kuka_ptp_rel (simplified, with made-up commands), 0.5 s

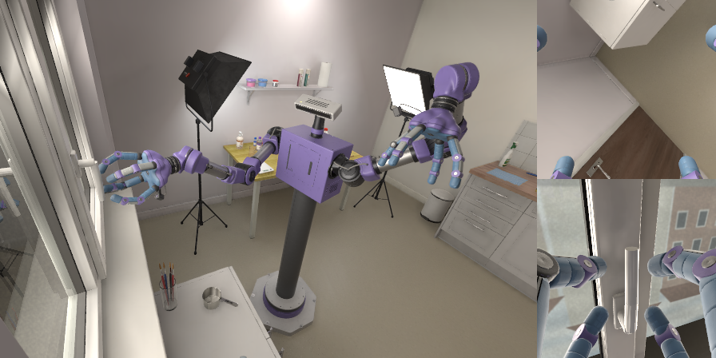R joints 70 -19 54 -8 -39 -26, 981 -10 638, 99 14 3, -12 70 70, 65, tips 0 -42 179, 43 0 179, 0 43 179, -43 0 179. L joints 38 134 92 -95 127 -154, 325 564 759, 43 8 -90, -26 -94 -21, 195, tips 0 110 179, 110 0 179, 0 -110 179, -110 0 179. Camera 1110 734 1065, -63 -60 -50, -73 68 11

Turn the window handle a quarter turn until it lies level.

R: PTP_REL {A1 4.12, A2 -0.20, A3 -9.25, A4 -12.53, A5 5.82, A6 10.64}
R: GRIP(20.8)
R: SET_thumb({thumb_x 0.0, thumb_y 16.7, thumb_z 0.2})
R: SET_index({index_x -18.4, index_y 0.0, index_z 0.0})
R: SET_middle({middle_x 0.0, middle_y -18.4, middle_z -0.1})
R: SET_ring({ring_x 18.4, ring_y 0.0, ring_z -0.1})
L: PTP_REL {A1 -0.03, A2 0.06, A3 0.01, A4 0.08, A5 -0.06, A6 0.04}
